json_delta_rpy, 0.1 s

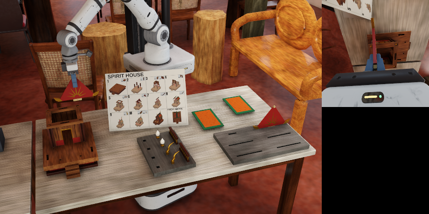R 225 -550 315, 1 1 -100, 96 -26 1, 8. Base. Camera 1730 -994 1105, -73 44 -52, 53 85 -2

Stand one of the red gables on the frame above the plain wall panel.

{"arm": {"position": {"x": -11.1, "y": -17.4, "z": -7.2}, "grip": 0.00}}
